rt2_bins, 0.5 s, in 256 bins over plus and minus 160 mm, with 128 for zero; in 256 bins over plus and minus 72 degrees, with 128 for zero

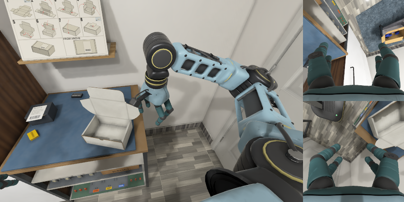R 369 -212 319, 7 2 -100, 96 28 7, 59, tips 18 -37 131, 19 38 131, -19 38 131, -19 -37 131. L 420 309 214, 23 22 -95, -62 79 3, 112, tips 18 66 131, 19 -66 131, -19 -66 131, -19 66 131. Base. Head -33 43. Camera 121 -46 655, 61 -40 -68, -54 -84 0

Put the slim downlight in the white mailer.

0 128 128 128 128 128 128 121 128 128 128 128 128 128 128 128 128 128 128 128 128 128 128 128 128 128 0 128 128 128 128 128 128 128 128 128 128 128 128 130 195 97 128 128
